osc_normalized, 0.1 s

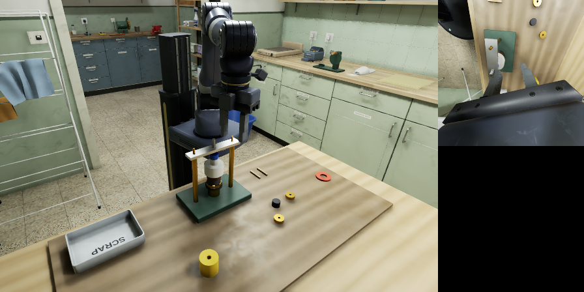R 467 -334 1063, 0 -1 -100, 99 15 0, 42. Base. Camera 849 -804 1360, -59 65 -48, 73 68 1

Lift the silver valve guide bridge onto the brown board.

[-0.057, -0.017, 0.023, 0.000, -0.002, -0.098, 0.23, 0.000, 0.000, 0.000]
